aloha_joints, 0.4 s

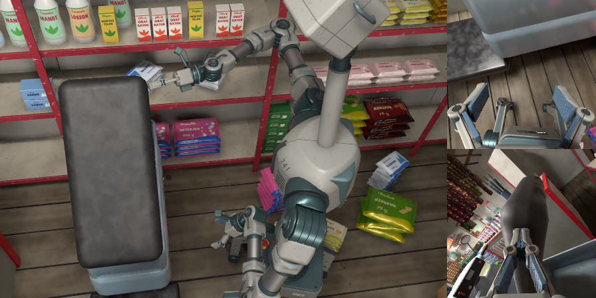R joints 115 70 -109 124 -3 -19 -35, 581 -203 1114, 84 54 -2, 36 -59 -72, 0. L joints 20 25 -82 117 -22 -92 -97, 307 44 611, 63 6 -77, 3 -100 -4, 96. Torso joints 275. Base. Camera 213 847 2192, 7 -61 -79, -99 -17 5
[0.349, 0.437, -1.432, 2.040, -0.388, -1.603, -1.697, 1.00, 2.011, 1.228, -1.896, 2.157, -0.045, -0.340, -0.619, 0.00, 0.275, 0.000, 0.000, 0.000]

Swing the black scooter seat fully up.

[0.350, 0.439, -1.429, 2.039, -0.383, -1.599, -1.698, 1.00, 2.246, 1.051, -1.974, 2.184, 0.147, -0.417, -0.787, 0.00, 0.275, 0.000, 0.000, 0.000]
